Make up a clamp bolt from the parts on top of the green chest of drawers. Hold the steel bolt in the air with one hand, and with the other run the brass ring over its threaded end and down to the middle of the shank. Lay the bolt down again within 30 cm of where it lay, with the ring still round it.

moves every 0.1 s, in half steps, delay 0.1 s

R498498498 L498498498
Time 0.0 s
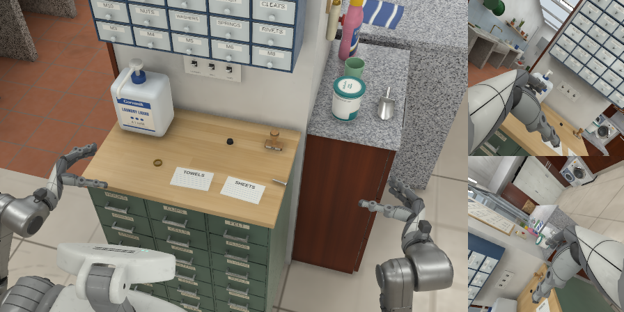C547 R577735436435510575575521563104t509490633i525612635m507613635r489613631e575804342 L398753476589522541538517409103t509510633i525388635m507387635r489387631e325819400

Ri499500500m500498500
Ri497500500m499479498r500489501
Ri494500500m498453484r499455493
Ri493500499m500442458r499437468
Rm501458454r500446443
Rm502482467r501475449
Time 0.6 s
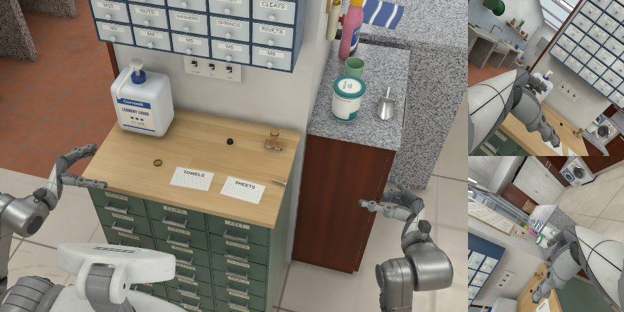C547 R577735436435510575575521563076t509490633i517612634m506551598r488548600e575804342 L398753476589522541538517409103t509510633i525388635m507387635r489387631e325819400

Rr501495476
Rm500499493r501499493
Rm500500495r501501497
hold
hold
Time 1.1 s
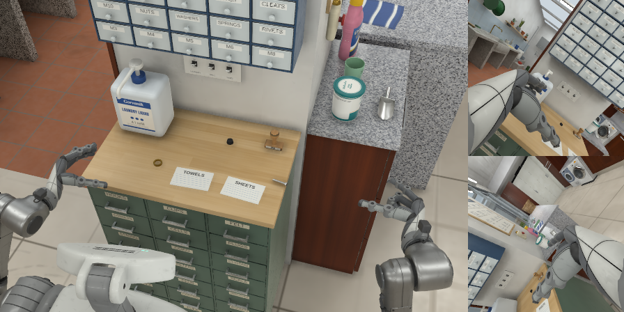C547 R577735436435510575575521563074t509490633i517612634m507547581r490544571e575804342 L398753476589522541538517409103t509510633i525388635m507387635r489387631e325819400

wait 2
Lm500501500
Li497500500m499516499r500509501
Li494500500m498543486r499540495
Li493500500m499558461r500566467
Li494500500m501546449r500556446
Lm502521461r502527451
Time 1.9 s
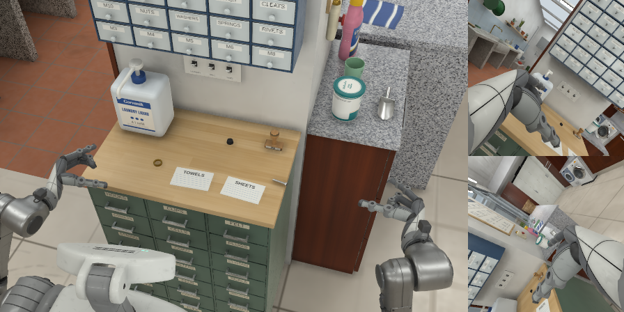C547 R577735436435510575575521563074t509490633i517612634m507547580r490544571e575804342 L398753476589522541538517409076t509510633i518388634m505448599r488452600e325819400

Lm501505482r501505474
Lr501500490
Lr500500495
Lm500500499
hold
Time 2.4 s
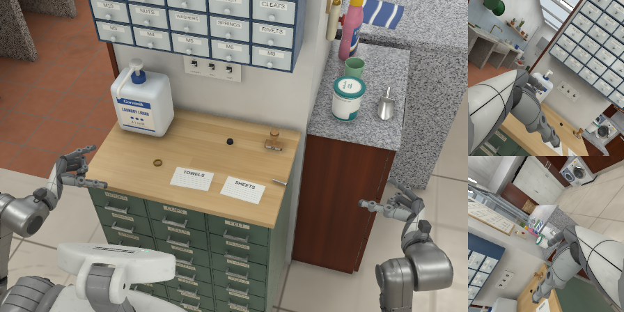C547 R577735436435510575575521563074t509490633i517612634m507547581r490544571e575804342 L398753476589522541538517409073t509510633i516388634m506453581r489457572e325819400

hold
R496504504500498498500t501504501i500492502 L502506504498500502500t501496501i500507502
R491514513500496496500t501508501i499489502 L507514514496500506500t501492501i500511502
R482528527497492492500t502510500i500487501 L512526531493502513500t502490501i500513501
R473540540497490488500t502510500i500488500 L517540545489502521500t502490500i500511500
R466552554495486484500t502510500i500490500 L522552559486502525500t502491500i500509497
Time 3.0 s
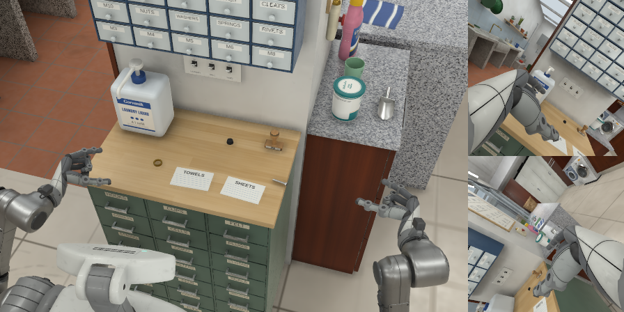C547 R574741441431515571573518566055t510501634i517597636m507547580r490544571e574806344 L400759482587531538535515408055t510499634i516402636m507453580r489457571e323816404

R460562563495484482500t502510500i500490500 L527560566484502529500t502491497i500509494e500468556
R458566565495482480500t502511500i500490500 L529564570482502531500t502490494i500509491e504466564
R458564565495482480500t502511500i500489500 L529564570482502533500t502490490i500509490e509466568
R458564565495484480500t502511500i500489500 L529564572482502533500t503490491i501509494e515464569
R458564565495484482500t502509500i500489500 L531564572482504531500t502490494i500504497e521466571
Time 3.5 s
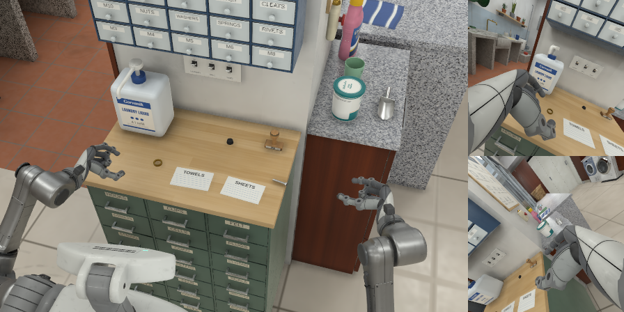C547 R563759458425530559564510576031t513517634i517581636m507547580r490544571e571809351 L408777500575559529529510405031t514483625i517418624m507453580r489457571e325808420

R458566565495484482500t501508500i499494500 L531564572482502531500t501496497i500503499e529466570
R456566565495484480500t501507500i499494499 L531564572484502533500t500501499i500502500e537468570
R456564565495484480500t501504500i500498499 L531562570484502533500t499502500e543470569
R458566565495482480500t500506499i502487498m500500499r500500499 L529560566484502529500t500499500e547474565
R458566567495482480500t500499500i500499500m500501500r499500500 L526550554488502525500t501496500e544478553
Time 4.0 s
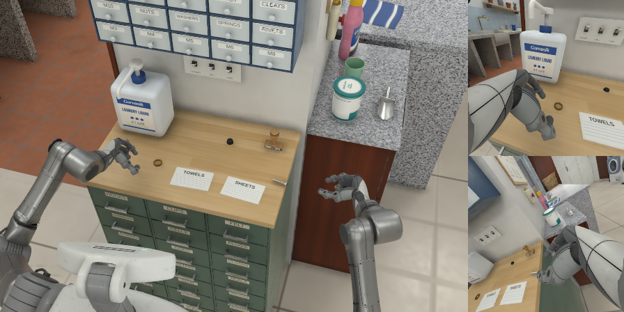C547 R553775474423544546554505584018t515526634i516573635m507547580r490544571e568809359 L414793517559579518525503403027t515481622i517422624m507453580r489457571e332801434

R456564567497484480500t500502501 L519538541491502519500
R456564565497484480500t500506499i500496499 L510522523495500512500i501504499r500500499
R456562563495484480500t502520494i503481494m500500497r500500497 L505508512496500506500i500501500r500499500
R462556557495486482500t500501500i499502501m500499500r501500500
R467548548497488486500 Lr500500501
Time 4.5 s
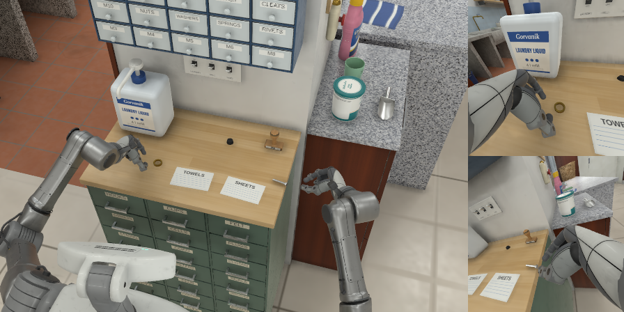C547 R542794492426560530538501592000t517539631i518558632m507547579r489544569e563807375 L418801525549587511524499403022t515477622i517423624m507453580r489456571e339797443

R476534534497492490500i498513503 L500498498i500499500
R487518521499496492500r500500501
R495506508
hold
R500498498
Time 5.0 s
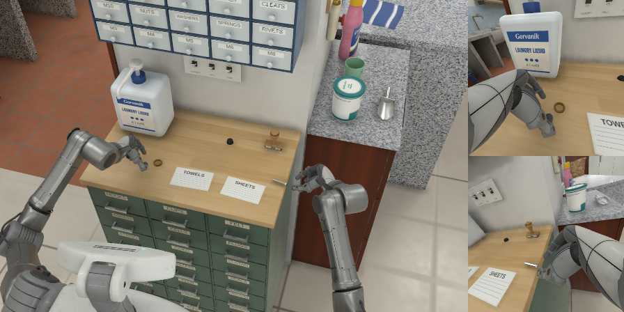C547 R538800497428564526534500594013t515530634i517571635m507547580r490544571e562807379 L418801525549587512524500403023t515477622i517423624m507453580r489457572e339797443

hold
hold
hold
R500496496 L500496496
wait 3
R498500498 L504500500
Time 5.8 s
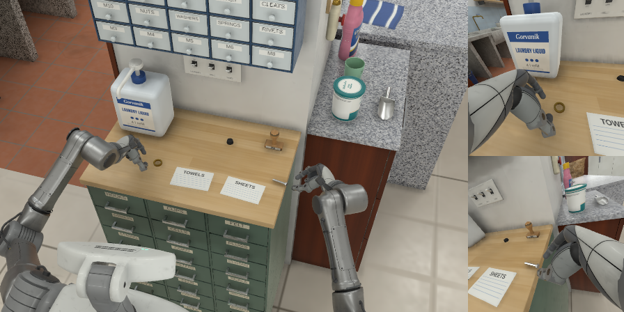C547 R538800497428564527535500594013t515530634i517571635m507547580r490544571e561807379 L418801525549586512524500403023t515477622i517423624m507453580r489457572e339797443

R494504500 L506502502
R488508505 L512508503
R483514509498500500500 L516514505
R479518511 L523518508
R479520511 L525520510502500502500
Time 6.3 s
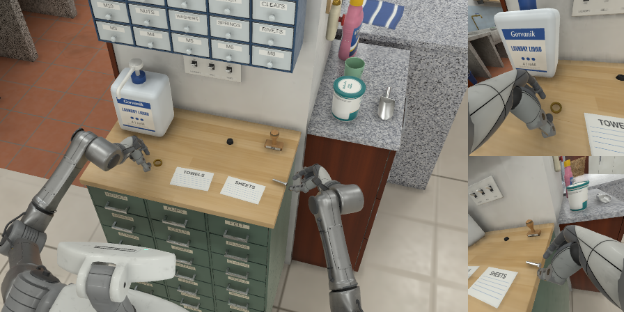C547 R535803499428564526534500594013t515530634i517571635m507547580r490544571e559808381 L421804526549586511524499403023t515477622i517423624m507453580r489457572e342798444

R481518511 L525520510
R485512509 L521516509
R490506505 L514510505
R494502500 L508504501
hold
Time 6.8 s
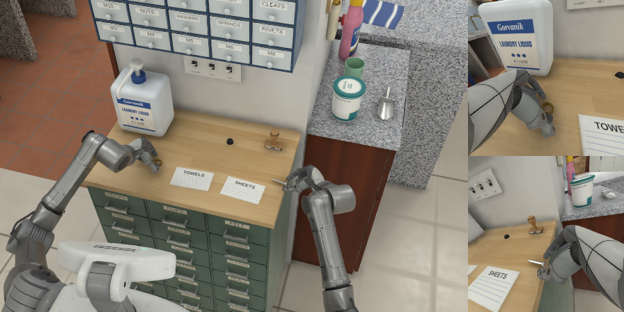C547 R532806502428564526535500594013t515530634i517571635m507547580r490544571e557809382 L426808529548587512524500403023t515477622i517423624m507453580r489457572e346799445

hold
L500498498
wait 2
R498500498 L500500498
R496500498
R496502498 L502500498
R496502500
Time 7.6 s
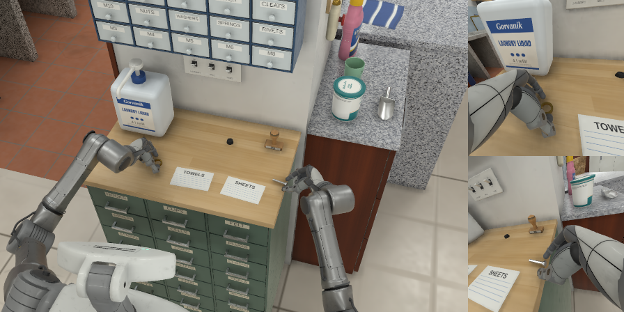C547 R531807502428564526535500594013t515530634i517571635m507547580r490544571e556810382 L426809529548587512524500403023t515477622i517423624m507453580r489457572e346799445

R496502500
Rt500502500 L500498498t500498500i500502500
R498500498t501505500i500497500 Lt501495500i501505500
hold
Rt501504500i500497500 Lt501495500i501505500
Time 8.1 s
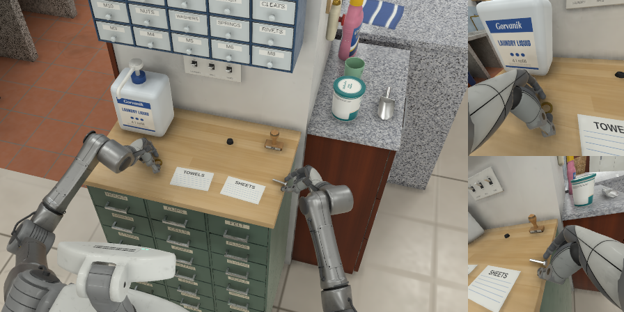C547 R531807502428564526535500594010t516532634i517570635m507547580r490544571e556810383 L426809529548587512524501403018t516474622i518426624m507453580r489457572e346799445

Rt501504500i500496500 Lt501495500i500505500
R500498498t501504500 Li500505500
Rt501504500i500496500 Lt501495500i500505500
Rt500504500i500496500 Lt500499499i500502499r500500499
Rt500502500i500496500 L500500498t500496499i501505498m500500499r500500498
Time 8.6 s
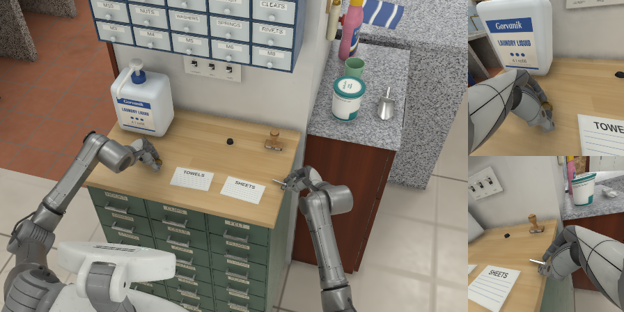C547 R531807502428564526535501594003t516537634i517566635m507547580r490544571e556810383 L426809529548587512524500403011t516469622i518430624m507453580r489457572e346799445

R498500498t500503499i500497499 Lt500493498i501508497m500500496r500500497
R496500498t500507497i501493497m500500497r500500497 Lt500492498i501508497r500500497
Rt501511496i502490496 L502500498t500491498m500500497r500500497
R498500500t500509497i501492497m500500496r500500497 Lt501491498i502509497m500500497r500500497
R498500500t500509498m500500497r500500497 Lt501491498m500500497r500500497
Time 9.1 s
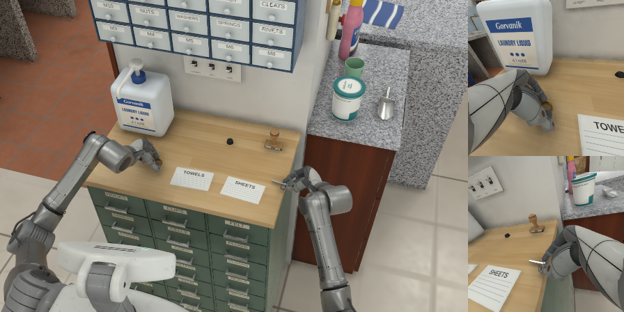C547 R530807502428564526535500594000t517539634i517564635m507547578r490544569e556810383 L427809529548587512524501403011t516469622i518430624m507453576r489457568e346799445

Rt500509498m500500497r500500497 Lt501491497m500500497r500499497
Rt500508498m500500497r500500497 L500502500t501492498i501509496m500500497r500499497
R498502498t501509497i502491497m500500497r500500497
Rt501510497i502490497m500500497r500501497 Lt501492498m500500497r500499497
Rt501509497m500500497r500501497
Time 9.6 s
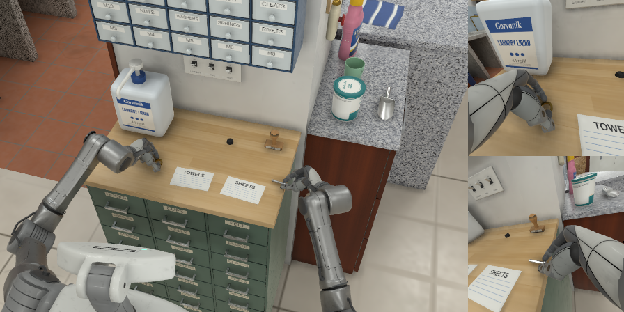C547 R530807502428564526535500594000t517540634i517564635m507547573r490544564e555810383 L427809529548587512524501403011t516469622i518430624m507453571r489456563e346799445

Rt500509497m500500497 L502502498t501491497m500499497r500499498
R498502500t500509497m500500497r499501498
hold
Rt500509497m500501498r499501499
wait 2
R498500498 L500498498
R498496498 L500494498
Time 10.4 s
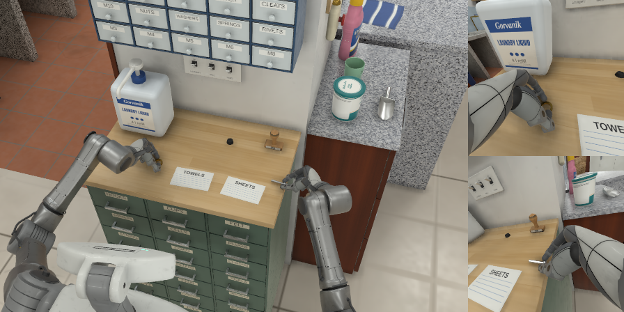C547 R530807502428564526535501594000t517540634i518564635m507548568r488546561e555810383 L427809529548587512524501403012t516469622i518430624m507452568r489454561e346800445

R498486500 L502486498
R494476500502498500500t501507498i501491497r500501499 L502476498500498496500
R480464505502496502500t501507498 L506468496499496492500
R463458513504492502500t501508498 L510464495497496486500
R441452524506488504500t501508497 L518464495496494476500
